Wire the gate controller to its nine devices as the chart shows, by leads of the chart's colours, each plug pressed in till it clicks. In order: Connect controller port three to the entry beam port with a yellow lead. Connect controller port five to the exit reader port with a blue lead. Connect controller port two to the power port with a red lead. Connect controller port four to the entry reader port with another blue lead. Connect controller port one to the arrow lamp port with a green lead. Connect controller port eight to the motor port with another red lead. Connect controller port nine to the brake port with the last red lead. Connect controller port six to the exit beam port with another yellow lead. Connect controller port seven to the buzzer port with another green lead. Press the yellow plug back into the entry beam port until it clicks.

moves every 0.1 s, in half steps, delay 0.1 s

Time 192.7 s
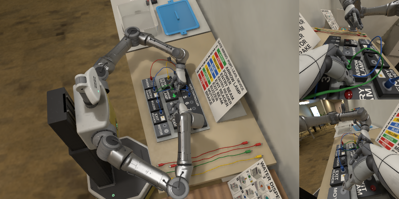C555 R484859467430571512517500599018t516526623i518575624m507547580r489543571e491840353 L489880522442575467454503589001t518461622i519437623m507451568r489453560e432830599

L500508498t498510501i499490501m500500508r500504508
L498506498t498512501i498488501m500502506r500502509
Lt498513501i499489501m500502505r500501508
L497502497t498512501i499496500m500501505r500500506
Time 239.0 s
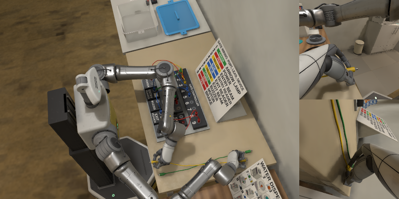C555 R582890403576564510492494599004t517536622i518565624m507547580r489543571e470850332 L460879402436576495495503600002t517463622i519438623m507451568r489453560e481822514

Rt501505498i501495497 Lt499489496
Rt501514494i502487492m500500497r500500498 Lt499489497
Rt502522490i504480487r500500497 Lt499489497
Rt502523489i504479487m500500496r500500497 Lt499489496
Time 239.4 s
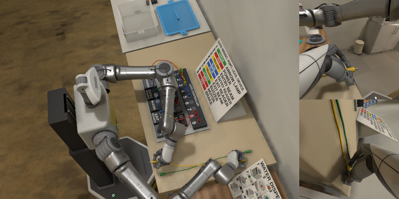C555 R582890403576564510492494599001t518537622i519563623m507547578r489543570e470850332 L460879402436576495495503600002t517463622i519438623m507451568r489453560e481822514

R498500502t502523490m500500497r500500497 Lt499489496i502511495
Rt502523490i504479488m500500497r500500497 Lt499489496
Rt502523490m500500497r500500497 Lt499489496
Rt502523490m500500497r500501497 Lt499489496
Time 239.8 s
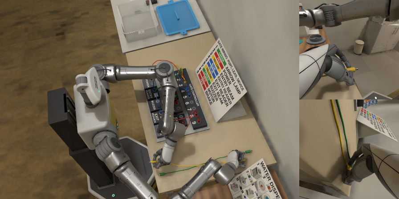C555 R582890403576564510492494599001t518538622i520563623m507547574r489544566e470850332 L460879402436576495495503600002t517463622i520439624m507451568r489453560e481822514

Rt503523490m500500497r500501497 Lt499489496
R498496502t502523490m500500497r500501497 L500494502t499489496
R493478503t502523490m500500497r500501497 L507468504500500498500t499489496
R487456503t502521491i504481489m500501497 L517440508499502496500t499489496
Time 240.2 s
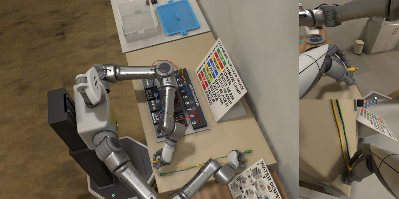C555 R582890403576564510492494599001t518538622i519563623m507547570r489545562e470849331 L460878402436576495495503600002t517463622i520439624m507451568r489453560e481821514

R476434505501502504500t502515494i503486493r500501498 L529414515495508487500t499489496
R470426508503504513500t501510497i502491496m500501498r500501499 L539402519488512479500t499488496i501512494e500460520
R467422511504506517500t501511496i502489495m500501499r500502499 L546398525485516474500t499486495i502514492e497454524
R467422511506508520500t501514495i501487494r500501500 L547400527486516472500t500483494i503516491
